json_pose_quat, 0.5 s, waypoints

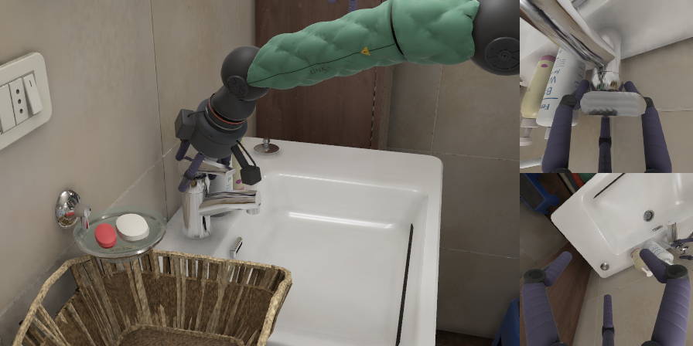R 607 -179 357, 0 0 -100, 0 100 0, 102. L 838 55 117, 50 -28 -82, 7 96 -29, 60. Camera 466 953 574, 24 -87 -43, -96 -27 -1
{"right": {"position": [0.607, -0.179, 0.357], "rotation": [0.001, 0.000, -1.000, 0.000], "gripper": 0.102}, "left": {"position": [0.838, 0.055, 0.117], "rotation": [0.260, -0.003, 0.954, -0.149], "gripper": 0.060}}

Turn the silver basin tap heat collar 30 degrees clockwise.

{"right": {"position": [0.606, -0.179, 0.357]}, "left": {"position": [0.837, 0.054, 0.117], "rotation": [0.259, 0.002, 0.954, -0.150], "gripper": 0.076}}
